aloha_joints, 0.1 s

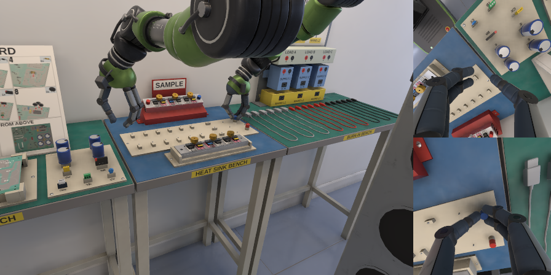R joints 1 32 26 47 -60 74, 591 -159 26, 0 0 -100, -17 -98 0, 3, tips 0 -10 145, 12 9 147, -12 10 147. L joints 3 -5 92 -30 -59 -129, 481 288 113, 0 0 -100, 71 70 0, 28, tips 0 23 146, 12 -22 146, -12 -22 147. Torso joints 829. Base. Camera -190 427 392, 77 -46 -43, -48 -87 7
[0.051, -0.080, 1.610, -0.523, -1.032, -2.252, 0.22, 0.000, 0.023, 0.146, 0.012, -0.022, 0.146, -0.012, -0.022, 0.147, 0.015, 0.552, 0.453, 0.816, -1.052, 1.291, 0.02, 0.000, -0.010, 0.145, 0.012, 0.009, 0.147, -0.012, 0.010, 0.147, 0.829, 0.000, 0.000, 0.000]

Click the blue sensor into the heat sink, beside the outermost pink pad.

[0.051, -0.080, 1.611, -0.523, -1.032, -2.252, 0.23, 0.000, 0.023, 0.146, 0.012, -0.023, 0.146, -0.012, -0.022, 0.146, 0.016, 0.530, 0.506, 0.804, -1.074, 1.317, 0.00, 0.000, 0.001, 0.140, 0.012, -0.002, 0.143, -0.012, -0.001, 0.143, 0.829, 0.000, 0.000, 0.000]
